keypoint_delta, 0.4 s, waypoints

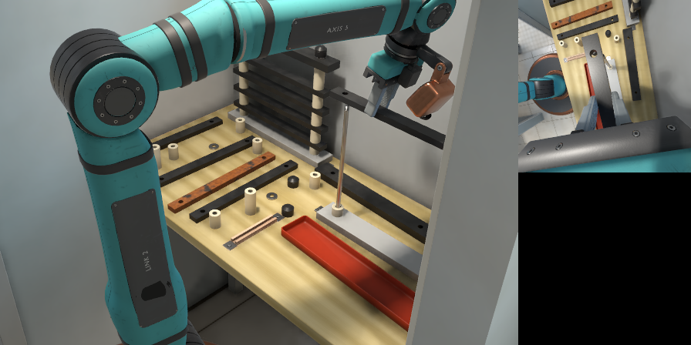R 225 618 1102, -22 97 14, 73 7 68, 26. Camera 945, 0 57 82, 100 0 0

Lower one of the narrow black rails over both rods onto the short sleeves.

R507640506519502518481499483
